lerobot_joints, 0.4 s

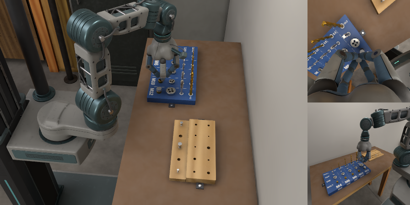R joints 6 -57 -5 115 0 70 -136, 410 214 116, 0 0 -100, -99 -12 0, 13, tips 0 -15 157, 16 0 157, 0 16 158, -17 0 157. Torso joints 545. Base. Camera 510 -789 980, -9 70 -71, 99 12 -2
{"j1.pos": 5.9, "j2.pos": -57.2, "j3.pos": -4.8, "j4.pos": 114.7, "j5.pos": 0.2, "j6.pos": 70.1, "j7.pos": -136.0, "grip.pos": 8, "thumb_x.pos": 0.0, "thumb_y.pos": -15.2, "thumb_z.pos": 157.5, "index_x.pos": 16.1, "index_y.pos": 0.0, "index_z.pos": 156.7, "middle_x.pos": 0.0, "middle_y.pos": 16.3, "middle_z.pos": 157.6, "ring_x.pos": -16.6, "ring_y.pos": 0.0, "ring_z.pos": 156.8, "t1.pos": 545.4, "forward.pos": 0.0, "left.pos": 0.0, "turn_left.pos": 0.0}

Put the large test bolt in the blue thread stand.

{"j1.pos": 0.9, "j2.pos": -58.4, "j3.pos": 1.2, "j4.pos": 113.5, "j5.pos": -0.1, "j6.pos": 65.2, "j7.pos": -136.5, "grip.pos": 0, "thumb_x.pos": 0.0, "thumb_y.pos": -7.3, "thumb_z.pos": 153.6, "index_x.pos": 6.7, "index_y.pos": 0.0, "index_z.pos": 152.0, "middle_x.pos": -1.0, "middle_y.pos": 3.1, "middle_z.pos": 150.7, "ring_x.pos": -5.4, "ring_y.pos": 0.0, "ring_z.pos": 151.0, "t1.pos": 545.4, "forward.pos": 0.0, "left.pos": 0.0, "turn_left.pos": 0.0}
